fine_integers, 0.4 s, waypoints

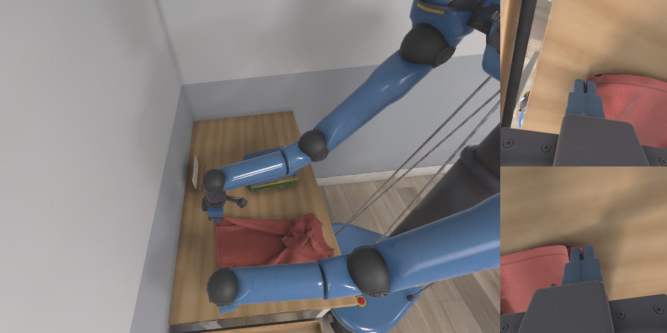R 687 -90 55, 14 -1 -99, -5 -100 0, 3. L 664 158 35, 10 -16 -98, 17 -97 17, 2. Base. Camera 563 336 815, -2 -65 -76, -99 11 -6
68719,-8964,5462,31256,-794,2153,334,66415,15761,3461,29618,2592,1215,226,0,0,0

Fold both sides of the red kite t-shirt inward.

68656,-6506,5677,31246,-757,2191,0,67545,15439,4127,29881,1192,1813,173,-13,-1,-2
